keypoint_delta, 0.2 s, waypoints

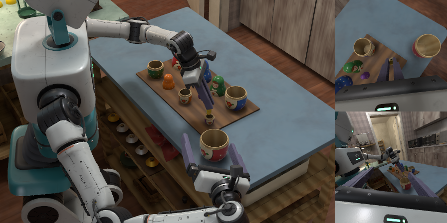R 80 933 950, -15 7 99, 91 39 11, 128. L 111 1120 1341, 36 93 -9, -24 0 -97, 13. Camera 1214, -2 65 76, 100 3 0

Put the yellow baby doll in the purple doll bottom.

R500500500 L502507498505500511499500486
